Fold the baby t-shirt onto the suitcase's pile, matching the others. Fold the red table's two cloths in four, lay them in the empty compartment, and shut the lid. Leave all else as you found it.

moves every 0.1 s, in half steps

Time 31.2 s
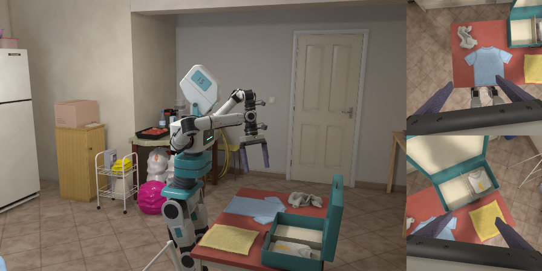C512 R569638681515597479418500442128e484580686 L582621801516599496472501404128e563562878

R522590468508500505500 L486568473503506512500e524520474
R522590468508502505500 L486568473503506512500e524522471
R522590470508502505500 L487568475503506512500e524524471
R522590470508502505500 L487568475503506512500
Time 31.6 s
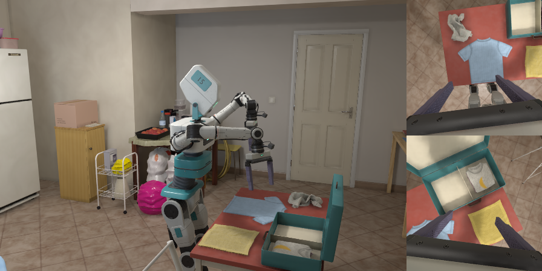C512 R574658674511598485418500443128e490588684 L579637795506600498468501405128e569567872

R522588470508502505500 L487566475503506512500
R521582473508500505500 L488560477502506511500
R513550483504500502500 L492538486501504506500
hold
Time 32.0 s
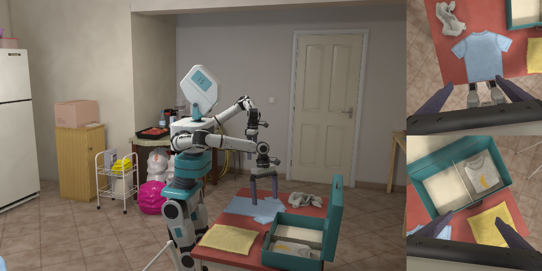C512 R577672670507599489417500444128e498596684 L577647791500600500464500407128e573573866

R498498501
hold
L502500499
hold
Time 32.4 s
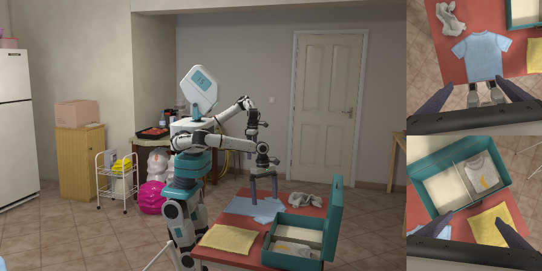C512 R577672670508599489417500444128e497596684 L577647791500600500464500407128e573573866

R500498500
L502500499
hold
hold
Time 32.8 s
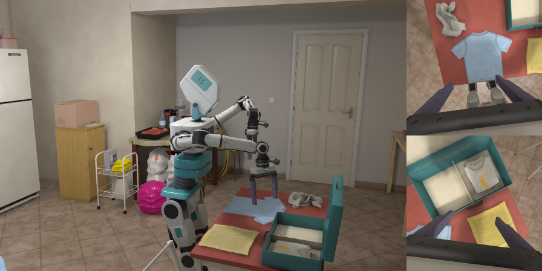C512 R577672670508599489417500444128e497596684 L577647791500600500464500407128e574573866

hold
R503510531501500502487 L475530482500500500487
R505522562504498502474 L452560464500500500474e502504457
R506528571505498504500 L443570457
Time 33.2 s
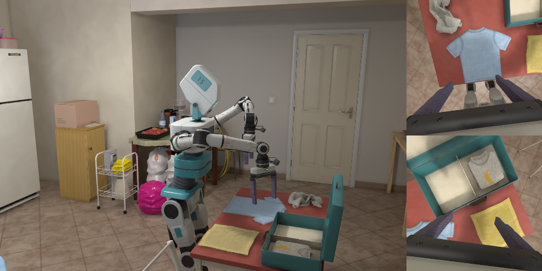C512 R578674677507599490418500443125e499596684 L572654787500600500464500407128e574573861

R505526570505500504464e521498511 L442568455500500500461
R506524571507498503500e522496513 L442570458
R506524571507498503487 L443570457498498501467
R506526571505498504500 L443568457
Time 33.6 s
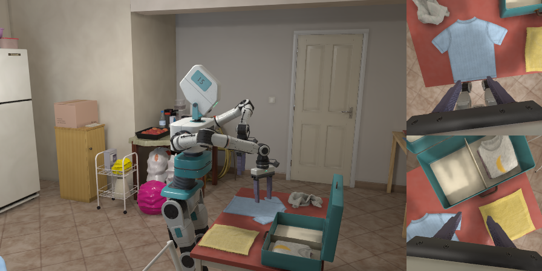C512 R579681694504600494418500442076e504595687 L557671776500600501465500406076e574577846

R506526571505498504487 L443568457498500501486
R506524571507498503500 L443568457e484524428
R506524571507498503487 L443568457499500498488
R506524571507498503500 L443568457
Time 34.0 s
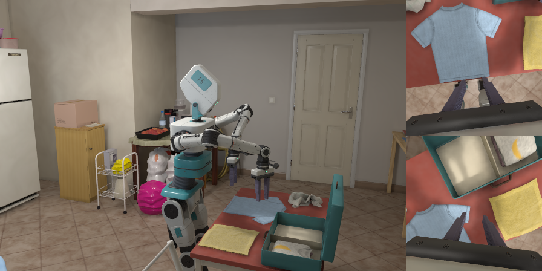C512 R580686710501600498419500441050e510597690 L545686767501600501465501406050e570583830

R506530567505500504493 L447570460498500501493
R505548546503500501500 L464566468
R502568522502500499494 L481564476498500501493e499558468
R500578512e520532509 L489562481e511576479
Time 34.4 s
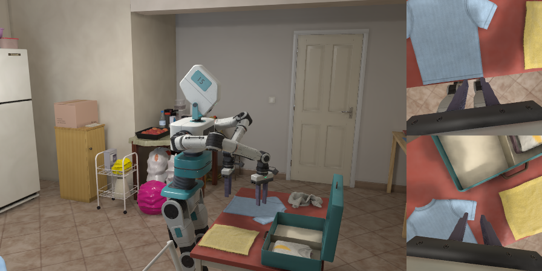C512 R581698719500600500419500441037e516602693 L538701760500600500465500406036e567594819

R502580511500500500493 L490562483500502500493e512584486
R503578512 L490562483e505582485
R500572512 L490558483e500578488
R499544505 L494536490e502550496
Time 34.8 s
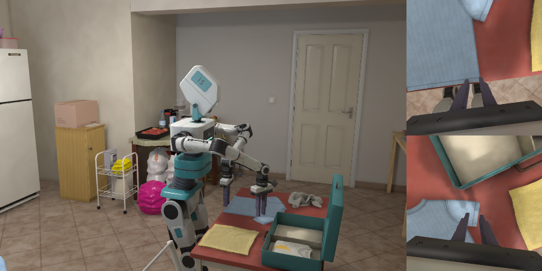C512 R581715721499600500419499441030e520610696 L535715757499600501464500407029e568612815

hold
R503498501 L500500500
hold
hold
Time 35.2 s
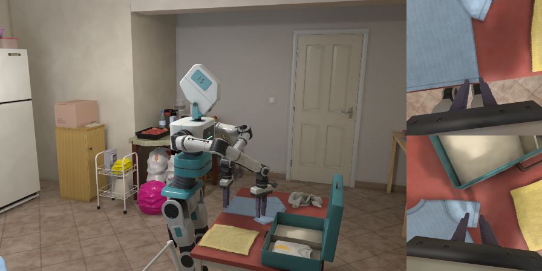C512 R582715721500600500419500441030e521610697 L535715756500600500464500407029e568615815

R500498500
hold
R499498498 L499498503
R499498498
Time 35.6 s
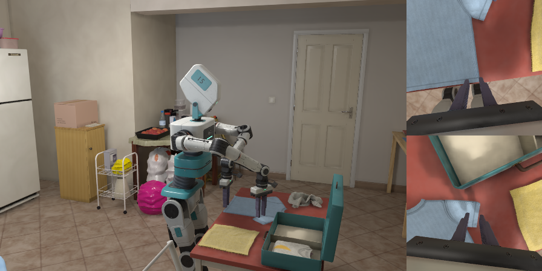C512 R581715721500600500419500441030e521610697 L535714757500600500464500407029e569614815

L500500500
hold
hold
R501514502 L499514498
R501528502 L499528498e503544505
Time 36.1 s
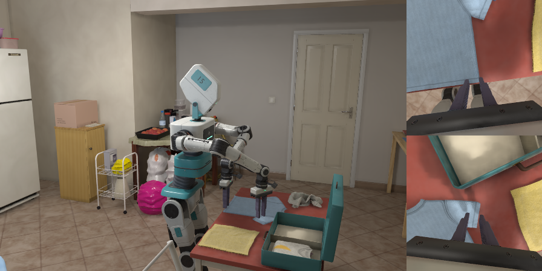C512 R581716721500600500419500441030e521611697 L535716757500600500464500407029e568615815

R500534500 L499534498e506558510
R500530500 L502532499499498498500e502548508
R500516500 L502518499e500526504
L500506500
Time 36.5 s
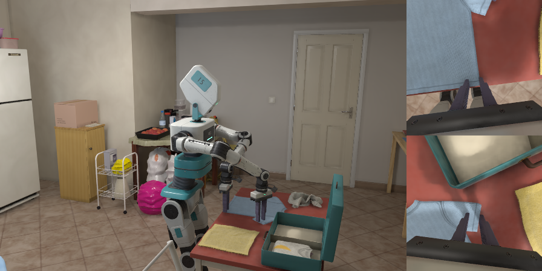C512 R582721721500600500419500441030e522615698 L535722756500600500465500406029e569625817

hold
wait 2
R500502500
R500504500 L500502500
R500506500 L500504500
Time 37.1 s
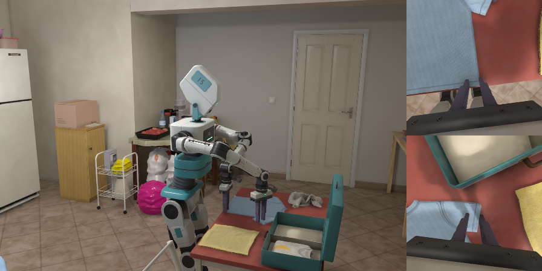C512 R581722721500600500419500441030e522615698 L535722756500600500465500406029e569625817

R500506500 L500506500
R498506501 L500506500
R498506501 L500506500
R500508500 L500506500
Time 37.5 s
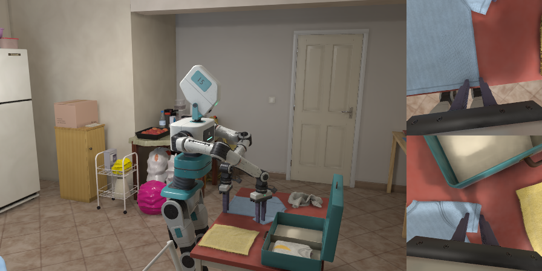C512 R581723721500600500419500441030e522615698 L535723756501600500465500406029e569626816

R500510500 L500506500
hold
hold
R500508500503500501496 L500506500498500501496
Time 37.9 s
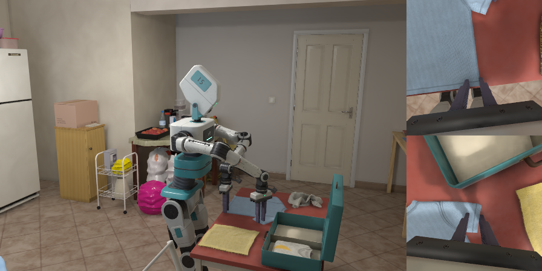C512 R581723721500600500419500441030e522616698 L535723756501600500465500406029e569626816

R501508502 L501506502
R502506503500498500491 L502506503501500502492
L503506505
R504508502500500500490 L503504505500500500490
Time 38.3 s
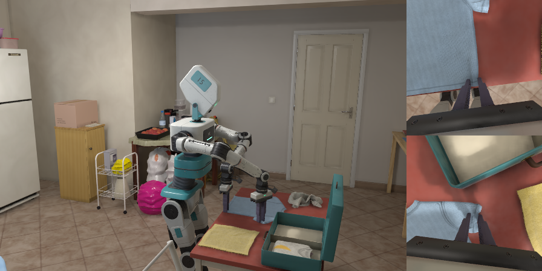C512 R582723722500600500419500441020e523616698 L535723757500600500465500406019e569626817

R504508502500500500496 L502506503500500500496
R504508502500500500493 L502506503500500500494
R502508503 L503506505
R502508503500500500496 L503506505500500500496
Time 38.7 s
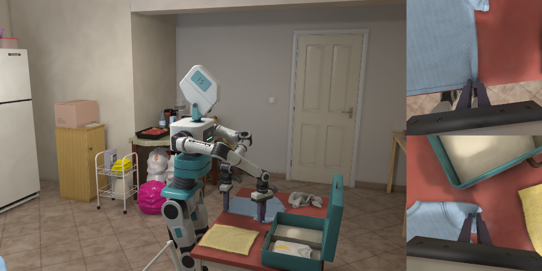C512 R583723722500600500419500441010e523616699 L536723758500600500465500406009e570626817

R504508502 L501506506500500500500
R504508502501500502497 L503506505500500500497
L503506505
R502508503 L503506505
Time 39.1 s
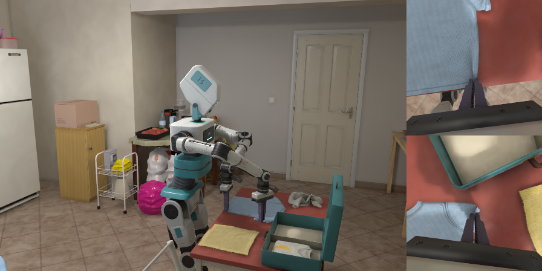C512 R583723723500600500419500441005e524616699 L536723758500600500465500406005e570626818

R504508502 L501506506500500500500
L503506505
R501508502
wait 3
R501510502
hold
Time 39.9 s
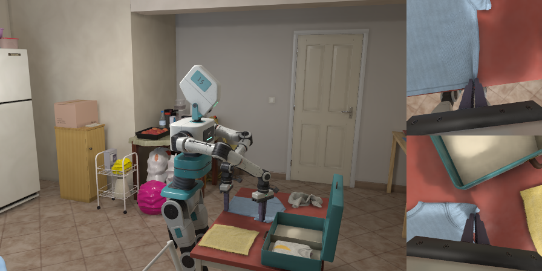C512 R584723723500600500419500441005e524617700 L536723759500600500465500406005e571626819

hold
R502490508502490499500 L503498505497500502500
R505470516502478499500 L504490507493500504500
R508458521499474498500 L502486508489500505500
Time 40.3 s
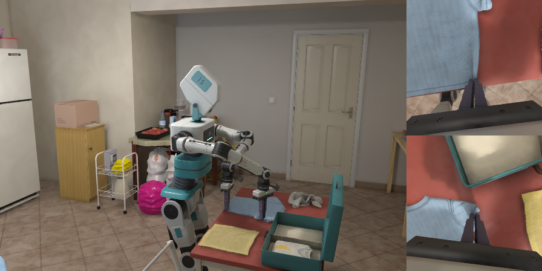C512 R585719725500600500426500433005e524615700 L537722760498600496465496407005e572625821

R508456525500476500500 L501486509489500505500
R512460530500476500500 L503488510490500503500
R513466532500474500500 L506488510490500503500
R512470535500474500500 L505490511489500505500
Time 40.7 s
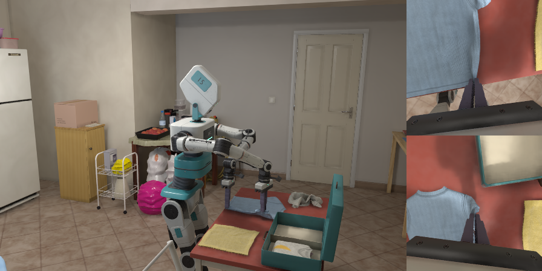C512 R587711732500600500440500420005e525611701 L537719762495599488465487407005e577623828

R514472538500476500500 L505490511489500505500
R516476542500476500500 L504492514490500503500
R516482542501476502500e522492529 L505494516490500503500
R518488545501476502500 L507496515491500505500
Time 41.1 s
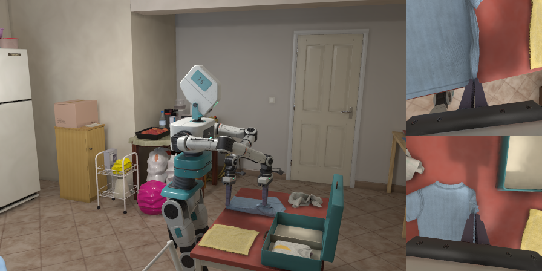C512 R591705741500600500456500410005e529609706 L538717765492598480465478409005e581623836

R517492543500476500500 L506498513491500505500
R508498525 L503500510
R502498508502496499500 L500498504498500501500
R500500500
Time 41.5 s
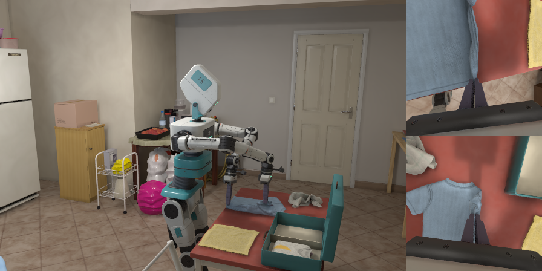C512 R592705746500600501464501407005e532609710 L539716767491597476466475410004e583623841

hold
hold
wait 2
R500502500
hold
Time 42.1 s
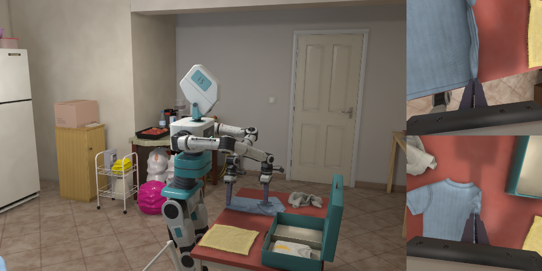C512 R592705746500600501464501407005e532609710 L539716767491597476466475410004e583623841

hold
hold
R509498518497488499500 L503500505494500501500
R516496537496478500500 L505500511488500503500
R518500545497476499500 L508500516488500503500
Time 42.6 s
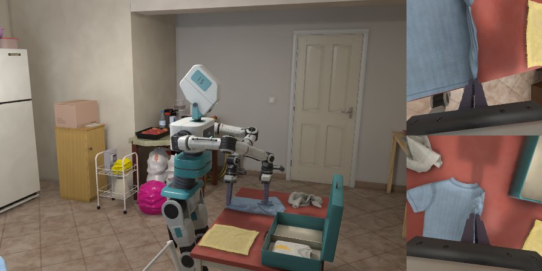C512 R594705750500600500472500404005e534610714 L540716768490596472466470411004e584623845

R517508543500476500500 L505500516489500505500e507500535
R515516540500474500500 L504502514490500503500e507500535
R515522540500474500500 L506504513490500503500
R514524538500476500500 L506506513489500505500
